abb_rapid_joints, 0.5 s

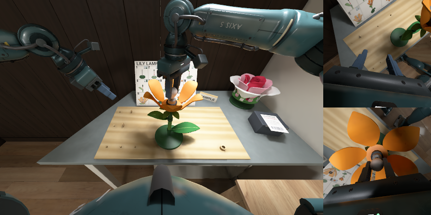R joints 112 20 -91 91 -69 95 -158, 439 -37 294, 1 1 -100, -77 64 0, 33. L joints 131 60 -119 113 -68 62 -3, 462 206 278, 30 -36 -89, -77 -64 0, 55. Torso joints 428. Base. Head 0 42. Camera 112 1 513, 74 0 -67, 0 -100 0
T_ROB_R: MoveAbsJ [112.2,20.2,-91.5,91.2,-69.4,94.8,-158.4], vmax, fine, tool0;
T_ROB_R: g_MoveTo 32.9;
T_ROB_L: MoveAbsJ [131.1,59.9,-119.3,112.9,-68.0,61.8,-2.6], vmax, fine, tool0;
T_ROB_L: g_MoveTo 55.2;
Set_torso [428.3];
Set_base [0.0,0.0,0.0];
Set_head [0.1,42.0];

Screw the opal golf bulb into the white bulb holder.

T_ROB_R: MoveAbsJ [117.0,19.7,-98.3,91.1,-64.9,90.5,-103.5], vmax, fine, tool0;
T_ROB_R: g_MoveTo 26.3;
Set_base [-0.1,0.1,0.0];
